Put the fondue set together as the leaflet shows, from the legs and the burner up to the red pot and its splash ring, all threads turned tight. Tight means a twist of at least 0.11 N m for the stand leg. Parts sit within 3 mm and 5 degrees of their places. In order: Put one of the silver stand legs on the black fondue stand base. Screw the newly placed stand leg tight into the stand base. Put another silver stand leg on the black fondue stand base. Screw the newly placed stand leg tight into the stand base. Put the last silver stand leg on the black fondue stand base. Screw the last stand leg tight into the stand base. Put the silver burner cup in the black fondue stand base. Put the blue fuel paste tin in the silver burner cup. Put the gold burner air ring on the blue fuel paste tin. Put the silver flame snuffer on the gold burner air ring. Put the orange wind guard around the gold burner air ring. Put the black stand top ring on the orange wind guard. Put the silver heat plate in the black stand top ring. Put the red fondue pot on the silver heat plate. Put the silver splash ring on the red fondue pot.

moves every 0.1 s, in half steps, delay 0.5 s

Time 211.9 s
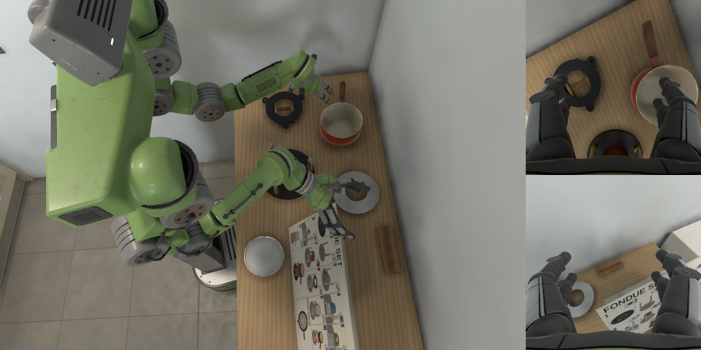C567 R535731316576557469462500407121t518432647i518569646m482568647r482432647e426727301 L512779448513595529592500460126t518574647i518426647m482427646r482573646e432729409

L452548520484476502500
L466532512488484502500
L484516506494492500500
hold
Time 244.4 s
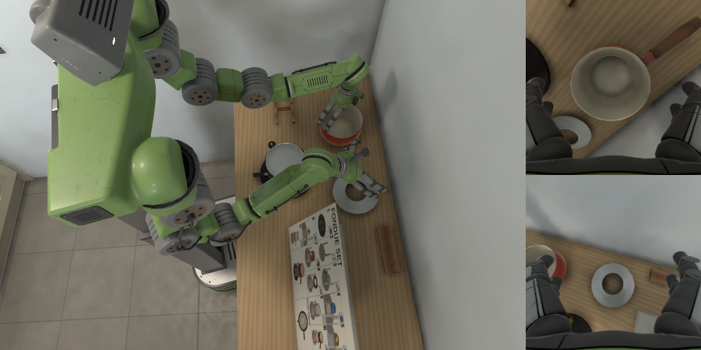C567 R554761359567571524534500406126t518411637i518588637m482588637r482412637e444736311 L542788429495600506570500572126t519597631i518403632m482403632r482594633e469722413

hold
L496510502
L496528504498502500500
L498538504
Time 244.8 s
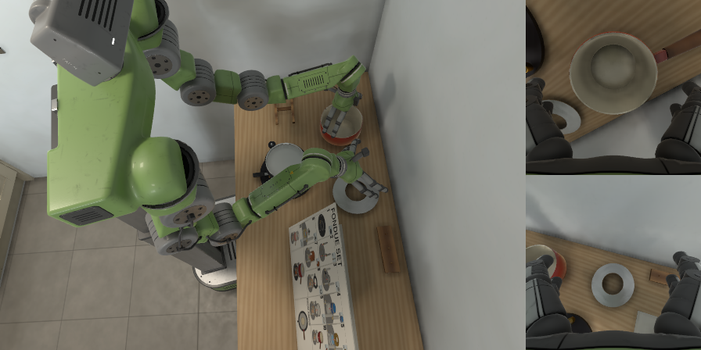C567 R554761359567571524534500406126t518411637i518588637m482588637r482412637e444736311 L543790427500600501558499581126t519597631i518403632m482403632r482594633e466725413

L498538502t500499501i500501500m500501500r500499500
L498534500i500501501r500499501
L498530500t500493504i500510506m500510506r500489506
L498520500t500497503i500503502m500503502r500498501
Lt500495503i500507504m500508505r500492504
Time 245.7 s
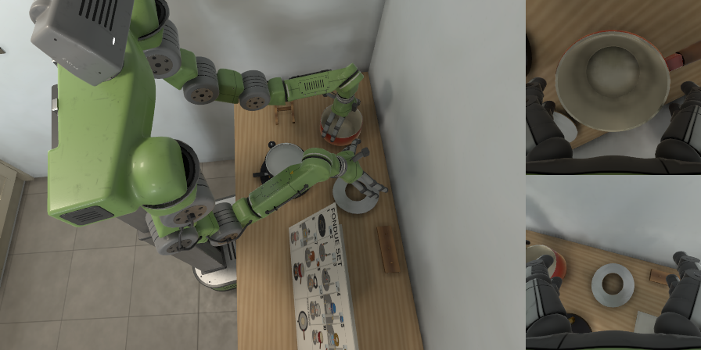C567 R554761359567571524534500406126t518411637i518588637m482588637r482412637e444736311 L543801427500600500559500581126t519594632i518406634m482407634r482592635e467726414

Lt500487506i500522509m500523509r500478509
Lt500476509i500540512m500541512r500460512
Lt500475509i500543511m500544512r500457512
Lm500542511r500457511
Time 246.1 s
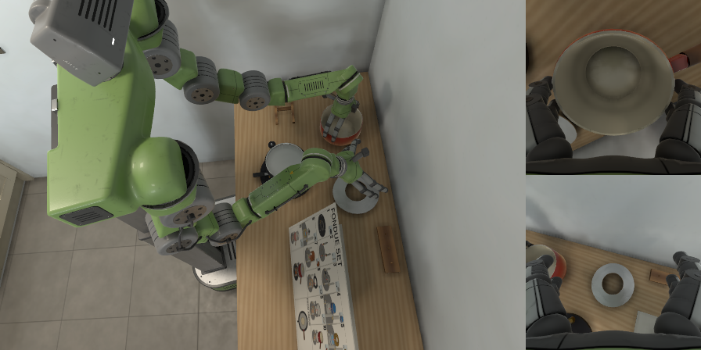C567 R554761359567570524534500406126t518411637i518588637m482588637r482412637e444736311 L542802427500600500559500581126t519586638i518414639m482413638r482586638e467726414

hold
Lt499476508i500540510r500458511
hold
hold
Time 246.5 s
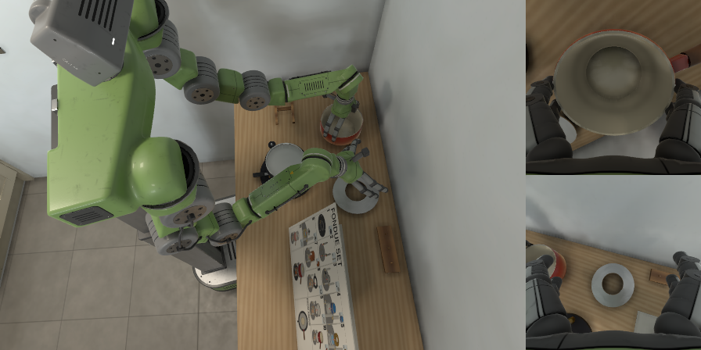C567 R554761359567571524534500406126t518411637i518588637m482588637r482412637e444736311 L543802427500600500559500581126t519584639i518417640m482416639r482585638e468726414

L494478496
L490456492502506500500
L484434484502520498500r500457511
L470424476502534498500
L460418468502542498500
L458418464502548498500
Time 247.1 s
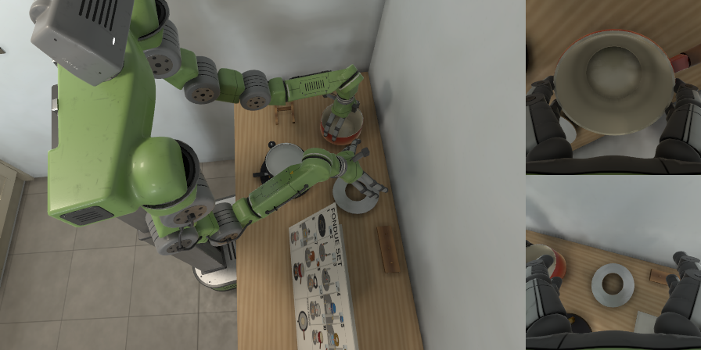C567 R554761359567571524534500406126t518411637i518588637m482588637r482412637e444736311 L542802427500600500559501581126t519584639i518418640m482417640r482585638e468726414

L458424462500550498500
L456430464500550500500
L456430464502548500500
L452432466502548500500
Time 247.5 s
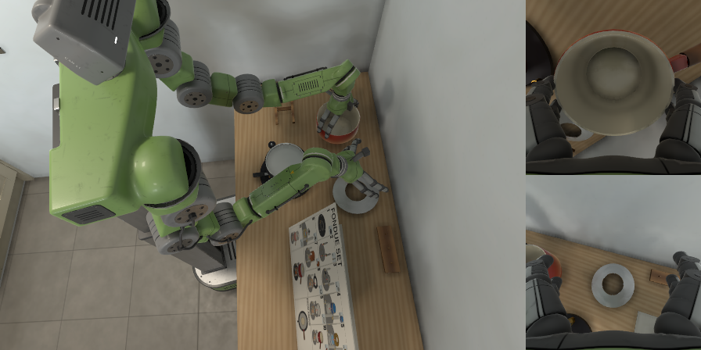C567 R554761359567571524534500406126t518411637i518588637m482588637r482412637e444736311 L537790424499600500572501569126t519584640i518418640m482416640r482585639e462728412

L446436466500550498500
L442440468500550498500
L434444470502548500500
L428450472502548500500
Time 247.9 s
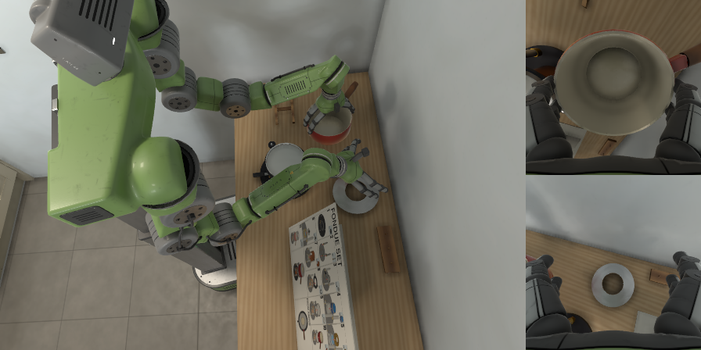C567 R554761359567571524534500406126t518411637i518588637m482588637r482412637e444736311 L527776416500600499592500539126t519584640i518418640m482416639r482585639e453727409

L420460476500548498500
L416468478500546498500
L414478482500544500500i501539510m501541510r501456511
L418486484500544500500
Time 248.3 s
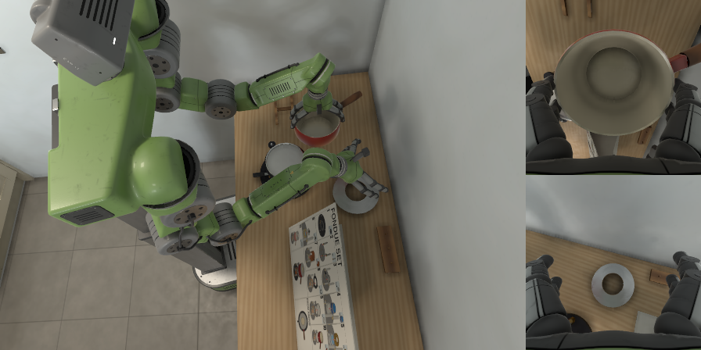C567 R554761359567571524534500406126t518411637i518588637m482588637r482412637e444736311 L516765409500600499600500503126t519584640i518418640m482416639r482585639e443724406

L432492484500546500500
L446496482500548498500
L462498482500550498500
L470500482500550498500
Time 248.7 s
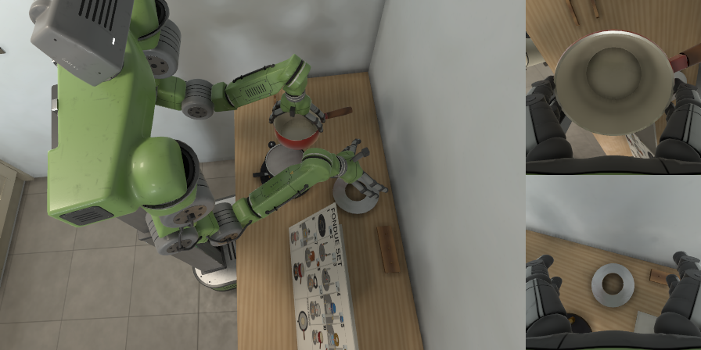C567 R554761359567571524534500406126t518411637i518588637m482588637r482412637e445736311 L498759404500600500595500469126t519584640i518418640m482416639r482585639e427719405

L476500480500548498500
L480500482500548498500
L484500482500548498500
L488502482498546498500
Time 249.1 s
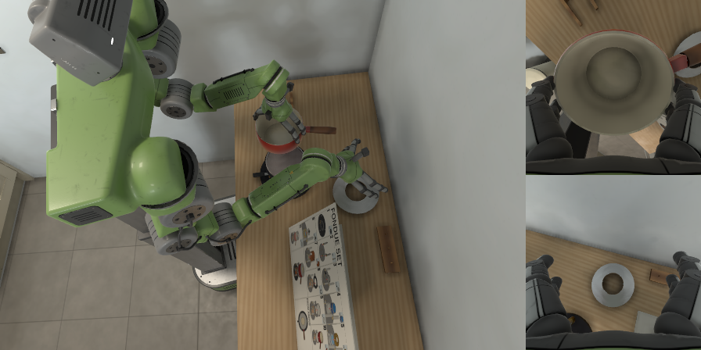C567 R554761359567571524534500406126t518411637i518588637m482588637r482412637e445736311 L484759401500600500578500438126t519584640i518417640m482416639r482585639e412717405

L492504482498546498500
L494504482498546498500
L496504480498546498500t498476508i501539510m501541511r501455511
L498504482498546498500i501538510m501541511r501455511
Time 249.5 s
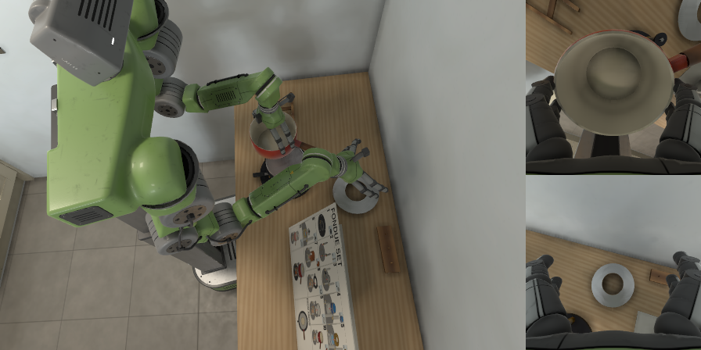C567 R554761359567571524534500406126t518411637i518588637m482588637r482412637e445736311 L480761397500600500550500413126t519584640i518417640m482416639r482585639e406716406

L498504482500548498500i501538510m501541511r501455511
L498504482500548498500i501539510m501541511r501455511
L500504482498544500500i501539510m501541511r501455511
L500502484498540500500i501539510m501541511r501455511
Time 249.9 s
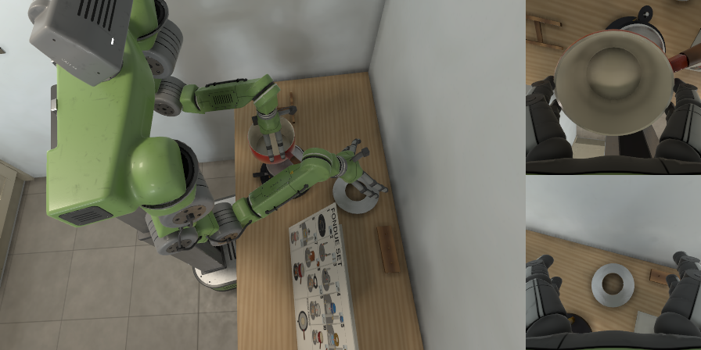C567 R554761359567571524534500406126t518411637i518588637m482588637r482412637e445736311 L479763393500600500516500401126t519584640i518417640m482416639r482585639e404716407

L500500486498532498500i501539510m501541511r501455511
L500498490498522498500i501539510m501541511r501455511
Li501539510m501541511r501455511e510530498
L498494498498502500500i501538510m501541511r501455511
